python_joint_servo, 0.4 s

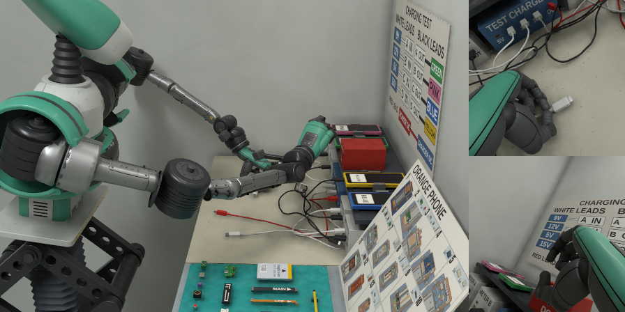R joints 74 -10 -83 43 -132 -24 -156, 616 300 188, 39 83 -40, 27 31 91, 7, tips 17 31 106, 18 63 107, 6 43 74, -10 40 66, -21 39 60. L joints 84 92 -105 112 -95 24 -164, 440 350 -5, -4 -27 -96, -99 12 1, 0, tips 18 -38 106, 19 -52 108, 7 -44 66, -10 -40 59, -21 -40 53. Torso joints 229. Base. Camera 503 -1185 714, -8 93 -36, 100 8 -2
right.servo_j([1.297, -0.170, -1.449, 0.751, -2.301, -0.425, -2.726])
right.gripper.move(0.007)
right.move_thumb(0.017, 0.031, 0.106)
right.move_index(0.018, 0.063, 0.107)
right.move_middle(0.006, 0.043, 0.074)
right.move_ring(-0.010, 0.040, 0.066)
right.move_little(-0.021, 0.039, 0.060)
left.servo_j([1.459, 1.606, -1.827, 1.955, -1.659, 0.411, -2.854])
left.gripper.move(0.000)
left.move_thumb(0.018, -0.038, 0.106)
left.move_index(0.019, -0.052, 0.108)
left.move_middle(0.007, -0.044, 0.066)
left.move_ring(-0.010, -0.040, 0.059)
left.move_little(-0.021, -0.040, 0.053)
torso.move(0.229)
base.move(0.000, 0.000, 0.000)

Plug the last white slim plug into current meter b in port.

right.servo_j([1.297, -0.168, -1.447, 0.754, -2.301, -0.424, -2.728])
right.move_index(0.017, 0.062, 0.108)
right.move_middle(0.006, 0.043, 0.075)
left.servo_j([1.467, 1.637, -1.809, 1.987, -1.653, 0.441, -2.856])
left.move_thumb(0.021, -0.057, 0.094)
left.move_index(0.023, -0.034, 0.095)
left.move_middle(0.007, -0.045, 0.063)
left.move_ring(-0.011, -0.042, 0.056)
left.move_little(-0.021, -0.041, 0.052)
